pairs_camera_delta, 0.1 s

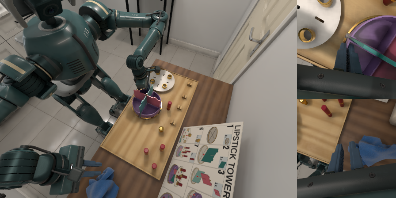R -166 224 435, 47 41 78, 8 86 -50, 14. L 1 -52 769, 30 53 79, -16 85 -51, 4. Base. Camera 701, 0 -50 -86

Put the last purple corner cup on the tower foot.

R: position x=+0 y=+0 z=+0 | L: position x=+0 y=+2 z=+4 rotation rx=-0.1 ry=+0.2 rz=+0.3 grip=-4 | base forward=+0 left=+0 turn_left=+0.0
